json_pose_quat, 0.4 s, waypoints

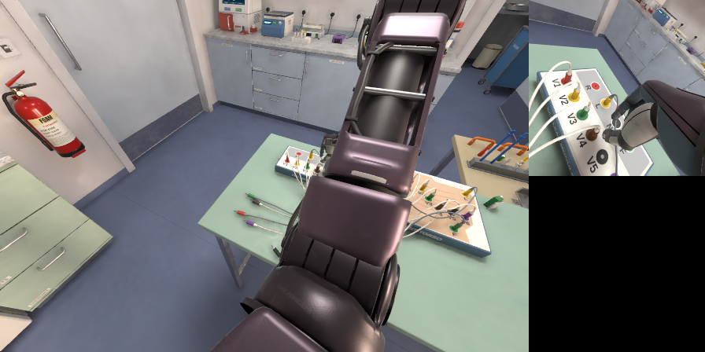R 202 -605 955, 11 8 -99, 62 -78 0, 8, tips 13 25 104, 13 54 105, 5 37 62, -8 34 55, -18 33 50. Base. Head -56 48. Camera 93 -70 1412, 37 -56 -74, -83 -55 0
{"arm": {"position": [0.202, -0.605, 0.955], "rotation": [0.020, -0.942, -0.328, -0.066], "gripper": 0.008, "thumb": [0.013, 0.025, 0.104], "index": [0.013, 0.054, 0.105], "middle": [0.005, 0.037, 0.062], "ring": [-0.008, 0.034, 0.055], "little": [-0.018, 0.033, 0.050]}, "base": [0.000, 0.000, 0.000], "head": [-0.986, 0.830]}

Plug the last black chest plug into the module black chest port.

{"arm": {"position": [0.228, -0.585, 0.986], "rotation": [-0.005, -0.893, -0.448, -0.041]}}
